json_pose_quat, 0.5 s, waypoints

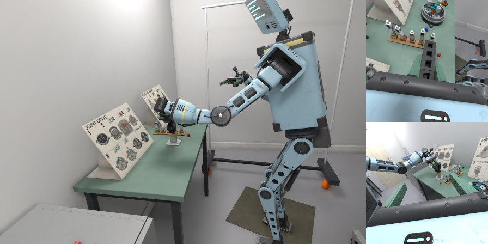R 405 -116 1096, 23 97 -7, 97 -23 -7, 110. L 584 352 947, 25 -72 -65, -94 -33 0, 27. Base. Camera -137 1327 1354, 52 -79 -33, -85 -53 -7
{"right": {"position": [0.405, -0.116, 1.096], "rotation": [0.443, -0.589, -0.434, -0.518], "gripper": 0.110}, "left": {"position": [0.584, 0.352, 0.947], "rotation": [0.244, 0.741, -0.524, 0.342], "gripper": 0.027}, "base": [0.000, 0.000, 0.000]}

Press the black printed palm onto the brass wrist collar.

{"left": {"position": [0.584, 0.352, 0.928], "rotation": [0.244, 0.741, -0.524, 0.341], "gripper": 0.000}}
